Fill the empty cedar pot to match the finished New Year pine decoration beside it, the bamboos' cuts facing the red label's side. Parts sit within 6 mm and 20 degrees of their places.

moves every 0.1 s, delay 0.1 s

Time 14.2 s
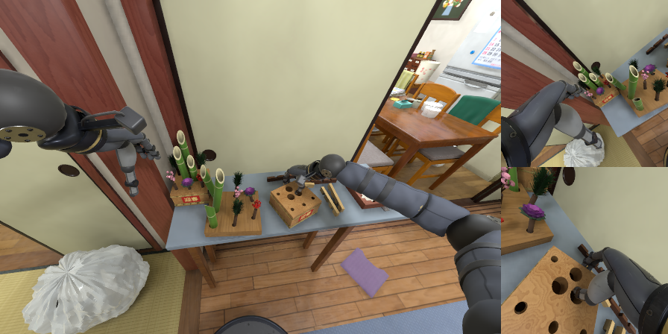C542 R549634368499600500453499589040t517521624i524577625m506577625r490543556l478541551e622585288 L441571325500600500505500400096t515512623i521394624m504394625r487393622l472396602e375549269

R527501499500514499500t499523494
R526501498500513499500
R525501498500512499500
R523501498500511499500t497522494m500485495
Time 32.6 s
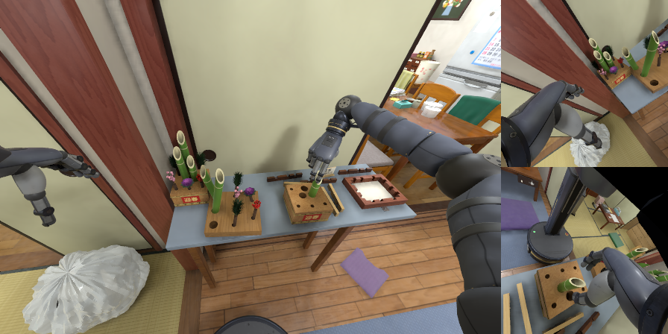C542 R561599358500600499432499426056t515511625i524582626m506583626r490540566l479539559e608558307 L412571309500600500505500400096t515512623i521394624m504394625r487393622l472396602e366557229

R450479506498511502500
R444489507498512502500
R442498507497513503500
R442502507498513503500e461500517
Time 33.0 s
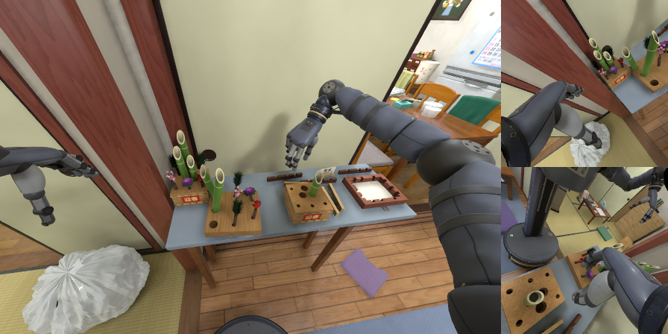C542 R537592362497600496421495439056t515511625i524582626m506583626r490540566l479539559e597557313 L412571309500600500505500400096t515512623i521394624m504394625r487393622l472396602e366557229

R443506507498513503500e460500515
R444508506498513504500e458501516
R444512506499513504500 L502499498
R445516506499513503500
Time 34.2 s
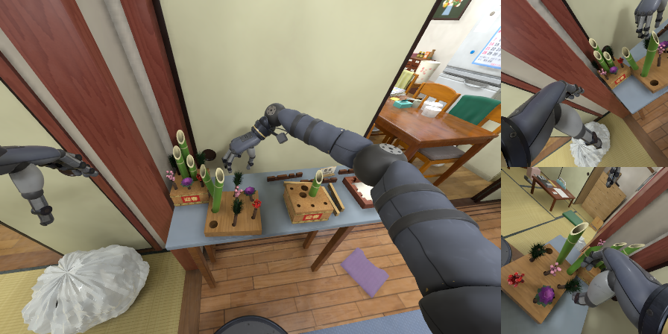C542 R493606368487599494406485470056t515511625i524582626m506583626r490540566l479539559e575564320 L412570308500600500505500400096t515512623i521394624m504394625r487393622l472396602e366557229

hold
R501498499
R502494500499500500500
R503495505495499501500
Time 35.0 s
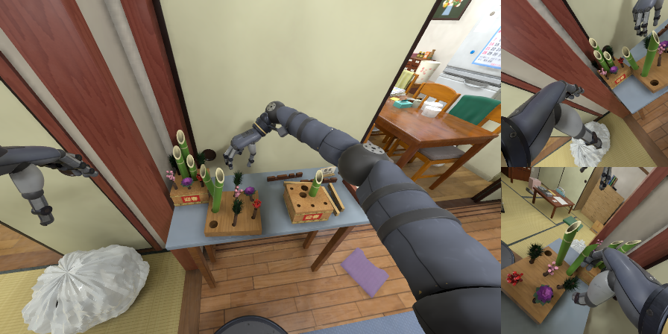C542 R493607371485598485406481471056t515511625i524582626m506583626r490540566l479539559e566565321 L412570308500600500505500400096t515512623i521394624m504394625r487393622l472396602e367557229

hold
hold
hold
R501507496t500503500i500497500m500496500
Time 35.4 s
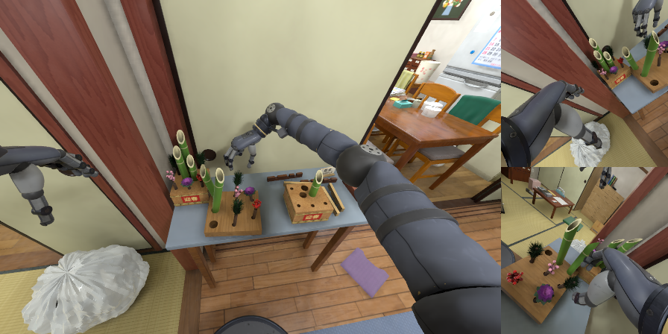C542 R493607371485598485406481471056t515511625i524582626m506583626r490540566l479539559e566565321 L412570308500600500505500400096t515512623i521394624m504394625r487393622l472396602e366557229

R499515496t500505500i500496500m500495500
R498522495i500496500m500495500
R498523494t500504500i500494500m500494500
R499519494t500504500i500494500m500494500
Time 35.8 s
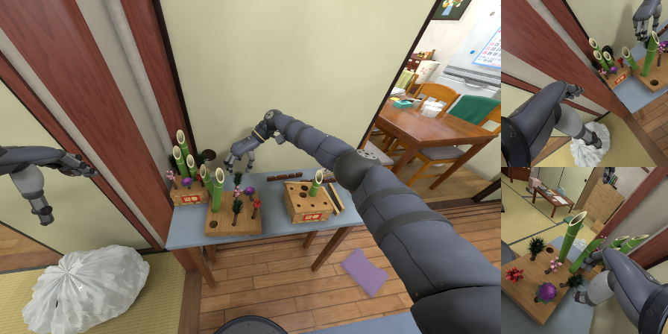C542 R492615370485598485406481471046t515516625i524577626m506577626r490540566l479539559e565570320 L412570308500600500505500400096t515512623i521394624m504394625r487393622l472396602e366557229

R500512496t500504500i500493500m500499500
R501506497t500499500i500493500
Rt500504499i500497499m500497499r500500499
Rt501506499m500495499r500500497l500500498
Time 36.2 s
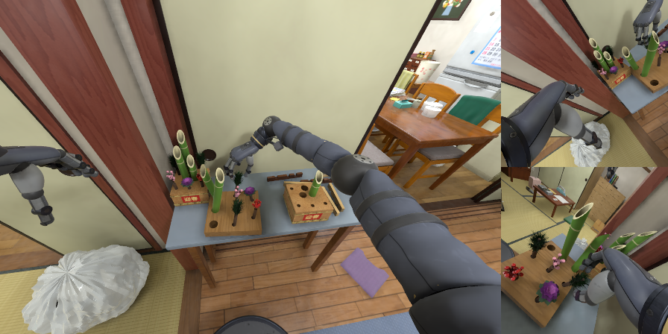C542 R492618370485598485406481471042t515516625i524572626m506575626r490540566l479539559e565571320 L412570308500600500505500400096t515512623i521394624m504394625r487393622l472396602e366557229

Rt501508499
Ri499497499r500500497l501500497
R502499497m500496499r500500497
R502494498i499496500r500500497l501501498
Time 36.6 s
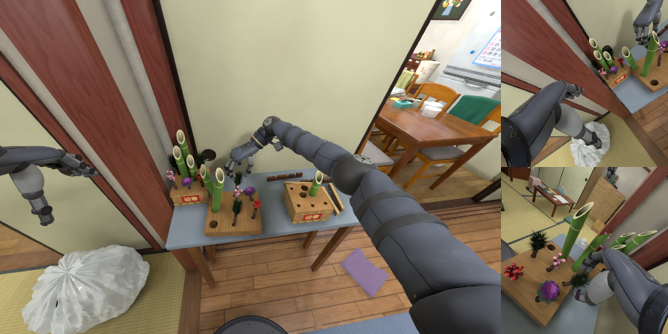C542 R492618370485598485406482471040t515518624i524572625m506574625r490540562l479539556e565571320 L412570308500600500505500400096t515512623i521394624m504394625r487393622l472396602e366557229

R503488499r500500497l500500498
R504483499t500504500i500498500m500498500r500501498l500501498e485486502
R505481500e484483502
R506480500
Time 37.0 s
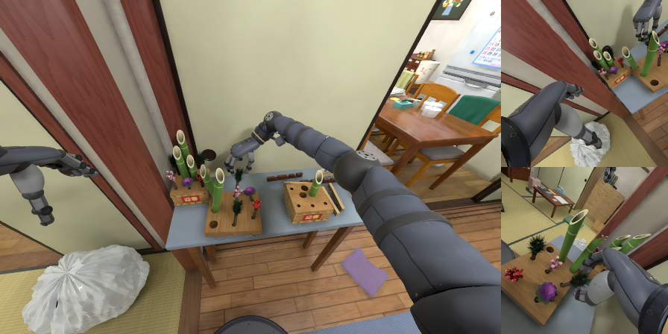C542 R493612371485598485406481471039t515518625i524572626m506573626r491541559l479540554e566567321 L412570308500600500505500400096t515512623i521394624m504394625r487393622l472396602e366557229

R508481501500501500500m500498499
R519478506501504500500
R533476512501508499500
R545476514502511498500
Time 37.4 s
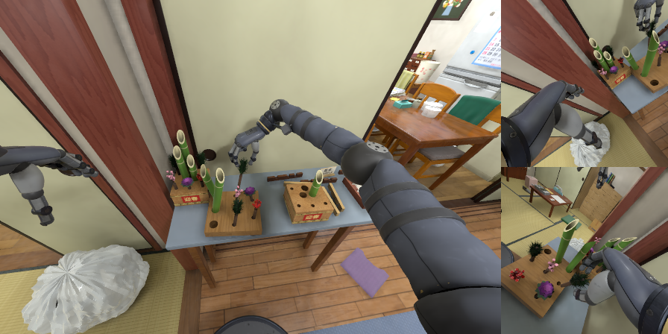C542 R501602375485598487404483477039t515518625i524572625m506573625r491541559l479541554e571562321 L412570308500600500505500400096t515512623i521394624m504394625r487393622l472396602e367557229

R552478513503512497500
R557480511503513496500e527483494
R559484507502513496500e530483490
R559486502502514496500
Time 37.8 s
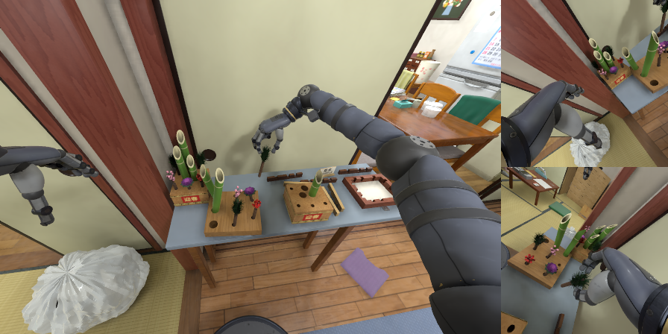C542 R524593381489599493401488495039t515518625i524572625m506573625r491541559l479541554e589556316 L412570308500600500505500400096t515512623i521394624m504394625r487393622l472396602e366557229

R559489497502514496500
R559492492502514496500t499506499i500497500m500497500r499500501l500500501
R559494488502514496500t499507499e537491477
R558498483502513496500i500496500m500496500r500501500l500500499e537491472
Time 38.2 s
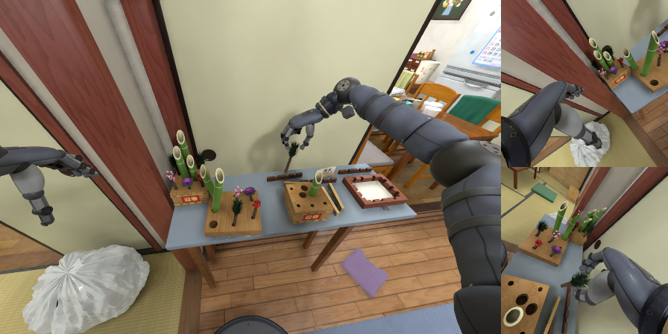C542 R549589379494600498401494516038t514519625i524572626m506573626r490541560l479541555e609554305 L411571308500600500505500400096t515512623i521394624m504394625r487393622l472396602e366557229

R556503478501513496500t501507499m500495499r500501499e534495472
R548510477500511496500r500501498e528501473
R538516479500509497500t501508499e521501477
R522518487i499497499
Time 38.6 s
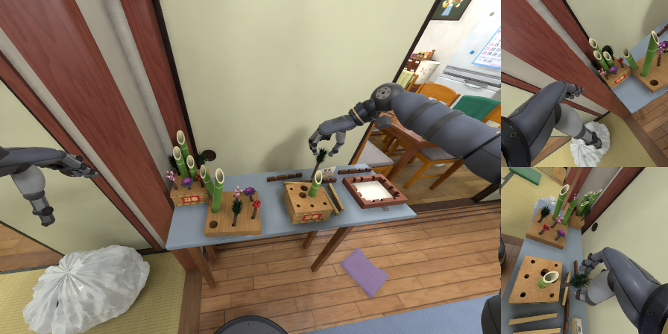C542 R568592371499600500405499531037t515519624i524571626m507572626r490542559l478541553e622554294 L411571309500600500505500400096t515512623i521394624m504394625r487393622l472396602e366557229

R508515495
R501511498
R501507499
R501504499
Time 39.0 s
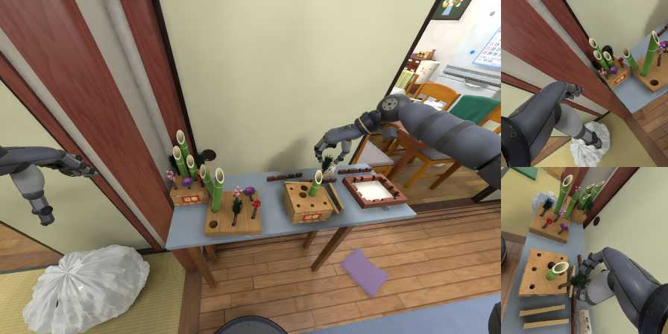C542 R572597369500600500406500533037t515520624i523571626m507572626r490542558l478541553e627556288 L411571309500600500505500400096t515512623i521394624m504394625r487393622l472396602e366557229

R502502498500501500500
R502501498
hold
hold
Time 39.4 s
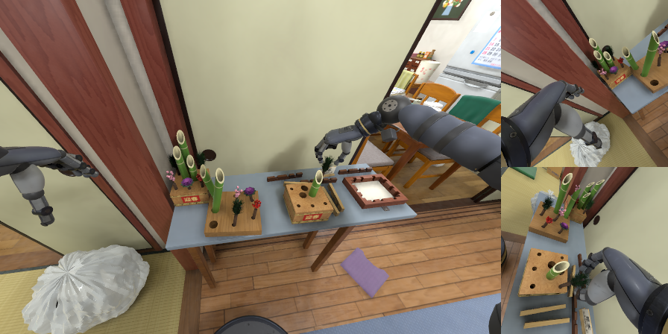C542 R572597368500600500406500534037t515520624i523571626m507572626r490542558l478541553e627556288 L412570308500600500505500400096t515512623i521394624m504394625r487393622l472396602e366557229

R501503500
R502505500
R503506500
R502506499
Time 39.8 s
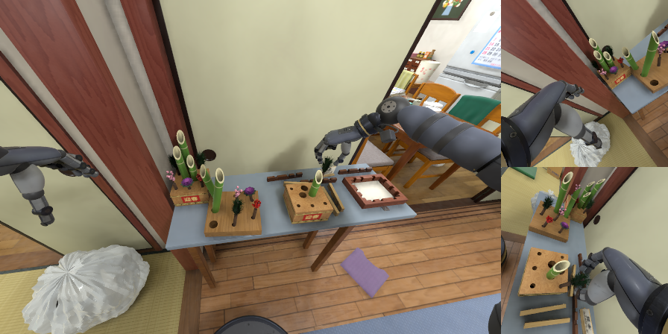C542 R573599369500600500406500534036t515520624i523571626m507572626r490542558l478541553e627556288 L412570308500600500505500400096t515512623i521394624m504394625r487393622l472396602e366557229

R501506499
R501506499
R501507499
R501507499
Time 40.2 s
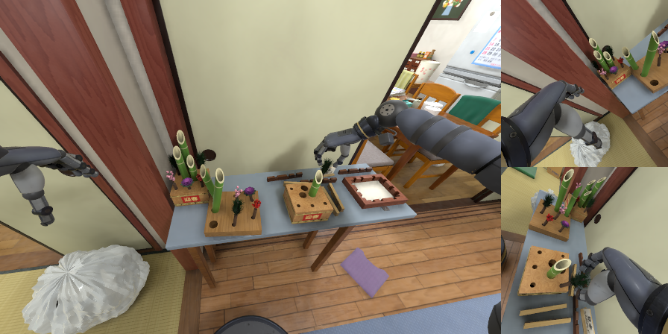C542 R573601369500600500406500534036t515520624i523571625m507572626r490542558l478541553e627557288 L411571308500600500505500400096t515512623i521394624m504394625r487393622l472396602e366557229

R501507499
R501506499
R501506499
R501507499
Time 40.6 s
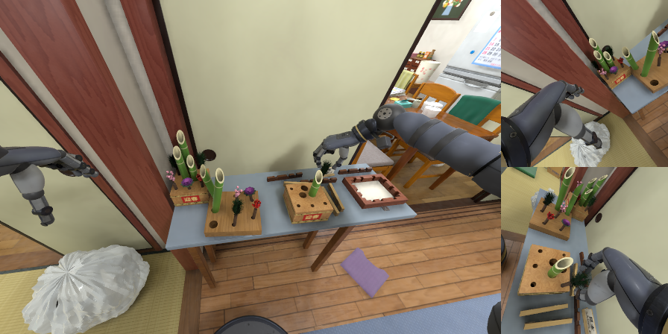C542 R573604369500600500406500534036t515520624i523571625m507572626r490542558l478541553e627558288 L411571308500600500505500400096t515512623i521394624m504394625r487393622l472396602e366557229

R502507499
R502507499
R501506499
R501506499
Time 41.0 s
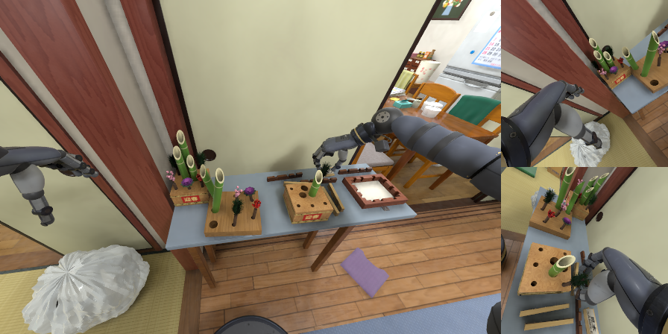C542 R573606369500600500406500534036t515520624i523571625m507572626r490542558l478541553e627559288 L412571308500600500505500400096t515512623i521394624m504394625r487393622l472396602e366557229

R501507498
R501507499
R501507499
R501506499
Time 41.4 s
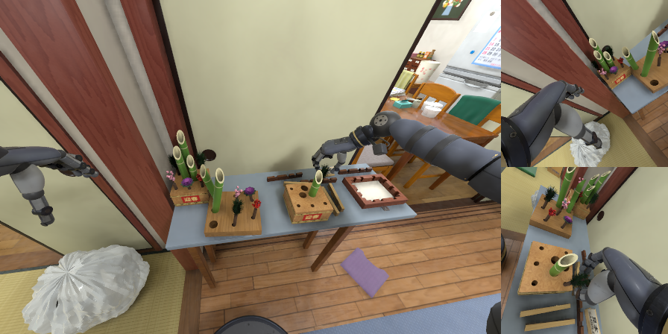C542 R573609369500600500406500534036t515520624i523571625m507572626r490542558l478541553e627560288 L412570308500600500505500400096t515512623i521394624m504394625r487393622l472396602e366557229

R501505499
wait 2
Rt500506499i500497500
Rt500503500i500499500m500498500
Rt500499500i500501500m500501500
Rt500498500i500502500m500502500
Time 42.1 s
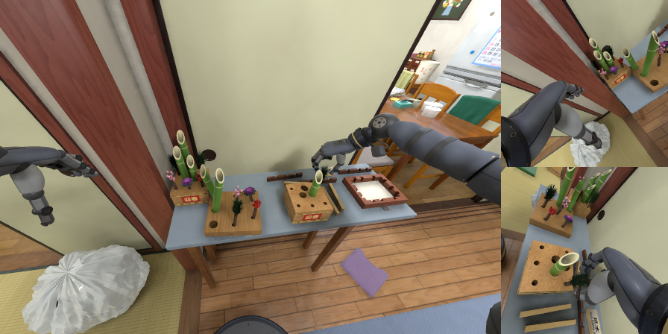C542 R573610369500600500406500534039t515518625i524572626m507573626r490542558l478541553e627561288 L412571308500600500505500400096t515512623i521394624m504394625r487393622l472396602e366557229

Rt500497500i500503500m500503500
Rt500496500i500504500m500504500
Rt500492500i500510500m500509500r500500502l500500502
Rt500494500r500499505l500500503
hold
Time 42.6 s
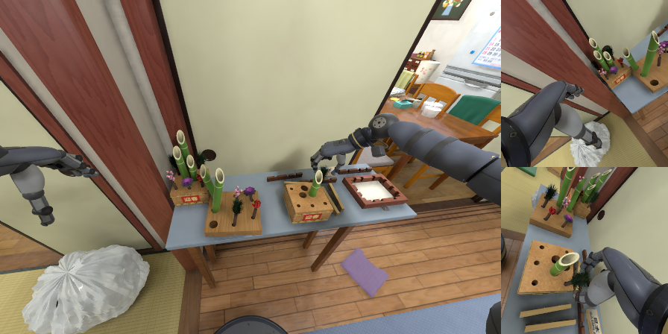C542 R573610369500600500406500534054t515512625i524581626m507581626r490542561l478540555e627561288 L412571308500600500505500400096t515512623i521394624m504394625r487393622l472396602e366557229

Rr500499504l500500503
Rr500499503
R501496499r500500502
R501488499r500500502l500500501
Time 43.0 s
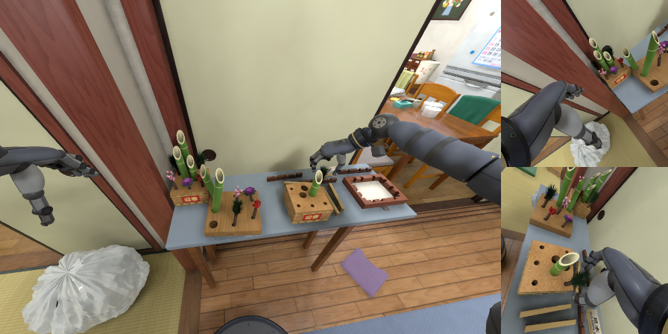C542 R573609369500600500406500534057t515511625i524583626m507583626r490540565l478540558e627561288 L412570308500600500505500400096t515512623i521394624m504394625r487393622l472396602e366557229

R500477499m500499500r500500501e493487508
R498466498e493481508
R485464497500502499500l501499501e490481512
R467470496500505497500t500501500
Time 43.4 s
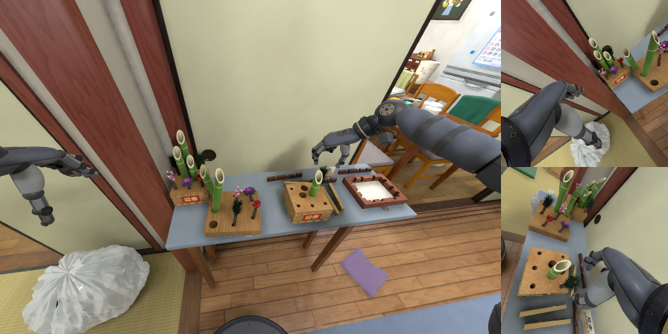C542 R570596368501600500406501535057t515511625i524583626m507582626r490540566l478540558e627555289 L411571308500600500505500400096t515512623i521394624m504394625r487393622l472396602e366557229

R454484495499507496500
R448498495499509496500
R446509495499509496500e471486528
R447515495498508496500
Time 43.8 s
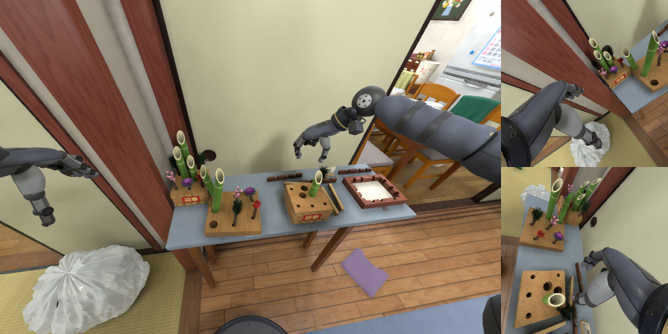C542 R548593367507600498411507546056t515511625i524583626m507582626r490540566l479539559e620550296 L411571308500600500505500400096t515512623i521394624m504394625r487393622l472396602e366557229

R449518495498508496500
R449521494499509497500
R451526494499508497500
R453527494498508497500e452495530
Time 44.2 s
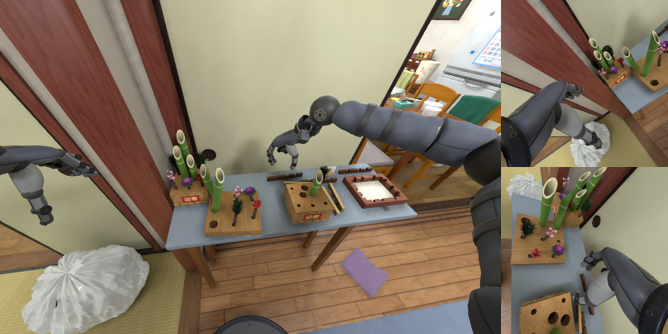C542 R528600365512599495417513555056t515511625i524583626m507582626r490540566l479539559e611548303 L412570308500600500505500400096t515512623i521394624m504394625r487393622l472396602e367557229

R454530495498508497500
R456532496499507497500
R463533496499506498500
R471531496499505498500
